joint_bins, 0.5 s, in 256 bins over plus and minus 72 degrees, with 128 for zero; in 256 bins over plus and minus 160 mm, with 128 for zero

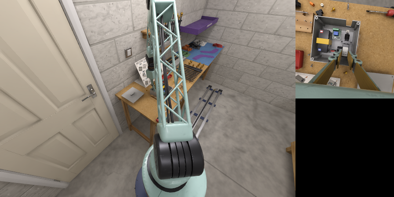R joints 46 50 105 -16 31 -32, 509 -561 889, -16 -4 -99, 0 100 -4, 27. Torso joints 223. Base. Head -51 47. Camera 31 149 1652, 43 -53 -73, -77 -64 0

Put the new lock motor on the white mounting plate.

128 129 128 128 127 128 0 128 128 128 128 128 128
